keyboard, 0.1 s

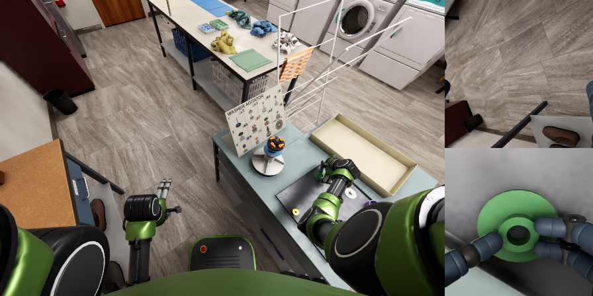R 563 902 390, 0 100 0, -19 0 -98, 25, tips 0 -22 130, 12 21 131, -12 19 131. L -233 722 208, -1 77 64, 1 64 -77, 126, tips 0 75 145, 12 -74 147, -12 -74 147. Base. Camera 915, 0 84 54, 100 0 0

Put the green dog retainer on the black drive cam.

R> w1 x17 thumb 0 2 0 index 0 -1 -1
